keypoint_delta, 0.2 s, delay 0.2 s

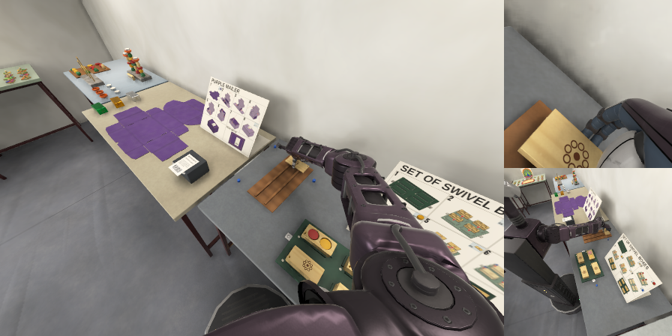R 225 613 565, 0 100 0, 69 0 72, 48, tips 12 7 104, 20 68 105, 5 68 105, -8 34 49, -18 34 44. Base. Camera 645, 0 76 66, 100 0 0

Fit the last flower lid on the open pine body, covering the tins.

R494444480519501506482501494t502529494i499486498m500486496r499501500l500500500 B500500500
